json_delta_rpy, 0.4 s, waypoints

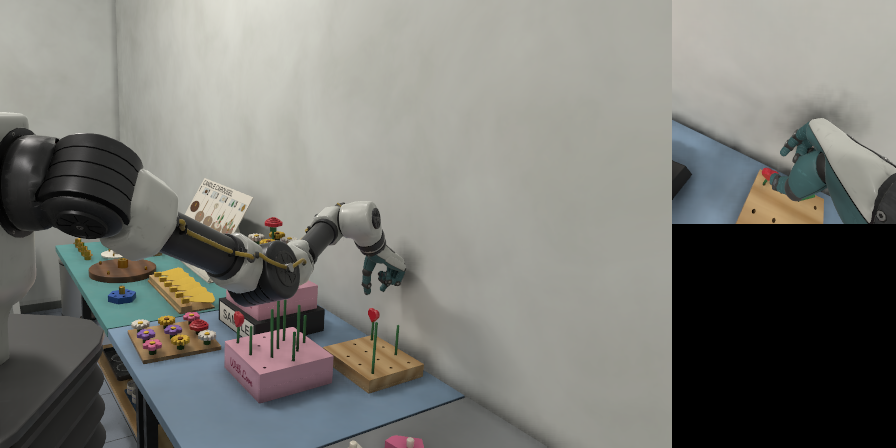R 611 -589 160, 22 14 -97, 54 -84 0, 16, tips 15 25 125, 15 69 125, 6 44 74, -10 40 66, -21 39 59. Base. Camera -632 -452 587, 98 -3 -22, -2 -100 5

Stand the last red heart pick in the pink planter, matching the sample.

{"arm": {"position": {"x": -2.1, "y": 0.6, "z": -43.2}, "rotation": {"roll": 0.1, "pitch": 0.1, "yaw": 0.8}, "thumb": {"thumb_x": 0.1, "thumb_y": 0.0, "thumb_z": 0.0}, "index": {"index_x": -0.2, "index_y": 0.2, "index_z": 0.0}, "middle": {"middle_x": 0.4, "middle_y": -0.3, "middle_z": -0.3}, "ring": {"ring_x": 0.0, "ring_y": 0.2, "ring_z": -0.5}, "little": {"little_x": 0.0, "little_y": 0.2, "little_z": 0.2}}, "base": {"forward": 0.0, "left": -0.1, "turn_left": 0.0}}
